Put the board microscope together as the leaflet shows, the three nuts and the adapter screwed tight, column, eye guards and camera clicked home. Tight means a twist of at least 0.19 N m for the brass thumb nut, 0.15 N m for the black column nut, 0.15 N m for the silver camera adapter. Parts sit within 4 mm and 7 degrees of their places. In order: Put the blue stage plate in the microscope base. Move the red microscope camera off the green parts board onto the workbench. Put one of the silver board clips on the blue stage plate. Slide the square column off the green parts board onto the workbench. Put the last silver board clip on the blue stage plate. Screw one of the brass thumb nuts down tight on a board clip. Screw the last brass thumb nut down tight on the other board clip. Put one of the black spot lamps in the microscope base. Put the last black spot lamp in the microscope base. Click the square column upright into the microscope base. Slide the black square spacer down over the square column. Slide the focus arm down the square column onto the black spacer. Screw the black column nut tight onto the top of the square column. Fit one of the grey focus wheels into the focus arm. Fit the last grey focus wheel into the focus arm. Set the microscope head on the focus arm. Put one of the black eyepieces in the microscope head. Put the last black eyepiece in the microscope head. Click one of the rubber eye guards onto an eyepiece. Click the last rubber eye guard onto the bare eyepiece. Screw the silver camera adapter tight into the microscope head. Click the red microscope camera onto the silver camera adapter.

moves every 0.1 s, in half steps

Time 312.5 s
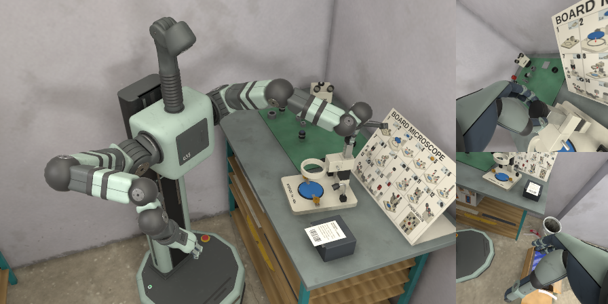C539 R457743439469588536594534497080t513490603i518589604m503590605r489590602e389683451 L598742551500600500493500400027t513481604i520441605m505441605r492466552e532684543

L500498506498584501500r500500498
L501498504498596501500m499510496r500500498
L501498504499598498500
L499498503499598498500i498510498r500500498
L499498503498598501500
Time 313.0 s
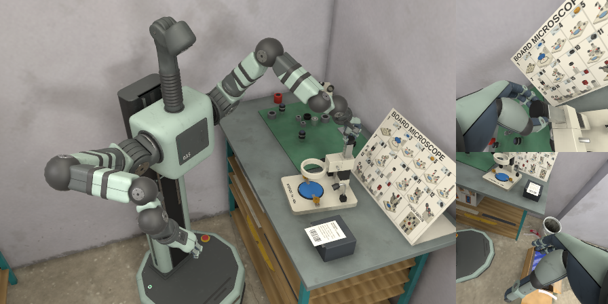C539 R457742439469588536594534497080t513490603i518589604m503590605r489590602e389683451 L598742551500600500420500440027t514481604i520441605m504442605r492466550e525662568

L501498504498598501500
L501498504500596500500t500478493i498512496r500499498
L499498504500582500500
L499498504498566501500
L499498504500538500500
